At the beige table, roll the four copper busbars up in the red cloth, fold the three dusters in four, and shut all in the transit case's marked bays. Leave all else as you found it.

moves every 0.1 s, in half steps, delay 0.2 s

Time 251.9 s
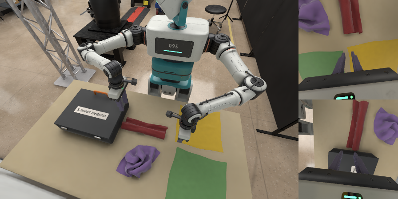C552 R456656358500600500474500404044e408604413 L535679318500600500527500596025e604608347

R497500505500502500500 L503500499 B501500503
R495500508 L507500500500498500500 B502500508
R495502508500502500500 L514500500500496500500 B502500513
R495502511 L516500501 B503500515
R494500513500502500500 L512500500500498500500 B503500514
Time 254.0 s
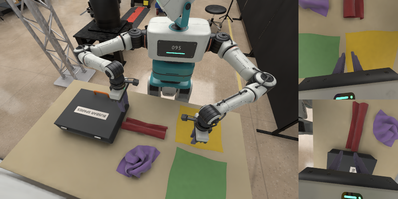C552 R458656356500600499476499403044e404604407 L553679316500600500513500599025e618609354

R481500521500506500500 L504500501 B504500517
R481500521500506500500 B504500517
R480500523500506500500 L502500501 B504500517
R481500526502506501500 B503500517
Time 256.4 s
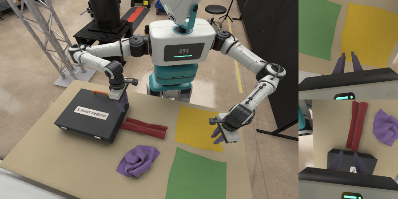C552 R457656357500600500475500403044e400601404 L581679316500600500490500600025e636609368

hold
hold
hold
hold
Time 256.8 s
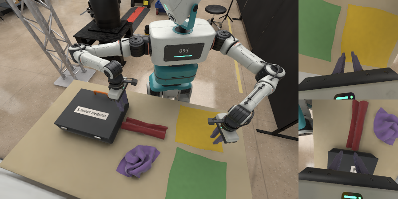C552 R456656357500600500474500403044e400601405 L580679316500600500491500600025e635609368

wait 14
R493498503
R483498508
R470496516
R457494525500500500497
R445494533
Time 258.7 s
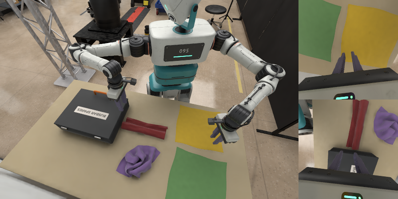C552 R454656358500600500474500403044e399601408 L580679316500600500491500600025e635609368

R435494541
R430496545
R429496547502502501500
R429498549502502501496e518494593
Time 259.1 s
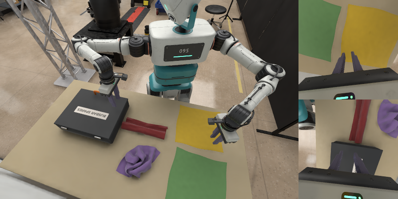C552 R443655365500600499474499403044e398598425 L580679316500600500491500600025e635609368

R432500553500500500495e526502589
R429504561
R427506567
R438508562
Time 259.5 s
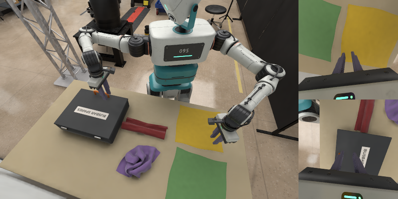C552 R427654376500600499473499404036e403597447 L580679316500600500491500600025e635609368

R450512551502500501496
R470516531
R488518514e508506510
R498516503e502506501
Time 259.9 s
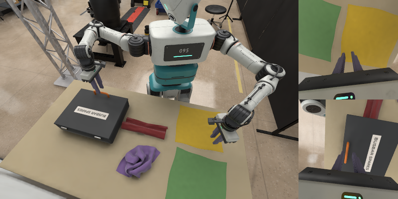C552 R413656390501600499474499404032e412596465 L580679316500600500491500600025e635609368

R498510499e498506499
R500504500e498504499
Re500498500
hold
